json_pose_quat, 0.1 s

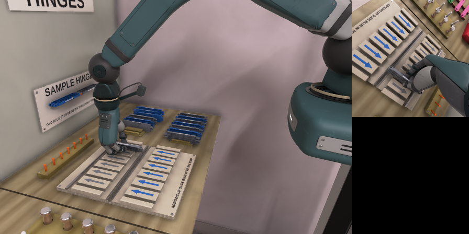R 584 148 46, 6 -60 -80, -8 79 -60, 4, tips 16 36 125, 24 55 125, 7 56 125. Base. Camera 215 647 414, 34 -85 -41, -92 -39 4
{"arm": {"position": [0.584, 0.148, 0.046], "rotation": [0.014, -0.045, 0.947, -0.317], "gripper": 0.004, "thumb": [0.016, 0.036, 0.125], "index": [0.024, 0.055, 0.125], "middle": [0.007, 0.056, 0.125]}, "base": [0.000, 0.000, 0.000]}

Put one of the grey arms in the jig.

{"arm": {"position": [0.584, 0.145, 0.046], "rotation": [0.016, -0.051, 0.947, -0.317], "gripper": 0.009, "thumb": [0.016, 0.033, 0.125], "index": [0.024, 0.058, 0.126], "middle": [0.007, 0.059, 0.125]}}
